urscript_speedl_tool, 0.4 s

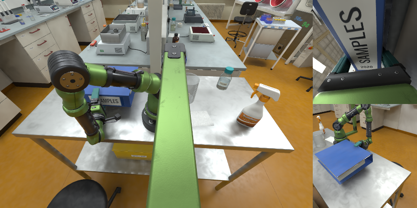R -289 455 491, -20 -8 98, 0 100 8, 83. Camera 548, 0 72 70, 100 0 0

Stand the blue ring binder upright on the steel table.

speedl(in_tool([0.000, -0.001, 0.005, 0.02, 0.00, 0.00]), a=5)
rq_move(58)
